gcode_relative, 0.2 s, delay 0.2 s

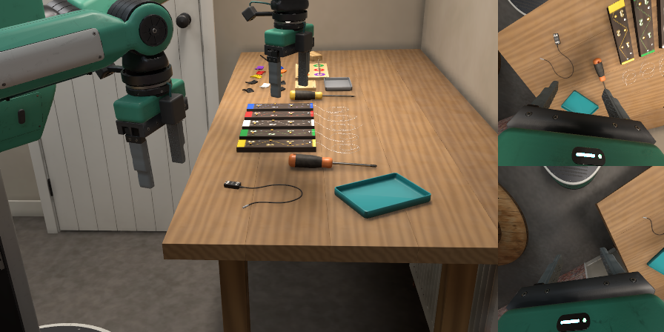R 560 84 207, 1 5 -100, -27 96 5, 74. L 474 501 217, 0 0 -100, -5 100 0, 88. Camera 1163 -373 541, -62 67 -41, 74 67 -4

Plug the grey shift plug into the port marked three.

T1 G91 G1 X-12.0 Y44.2 Z-17.1 A2.1 B-1.9 C11.9 S45.9
T2 G91 G1 X2.2 Y3.1 Z-12.5 A-0.2 B0.2 C3.6 S63.9
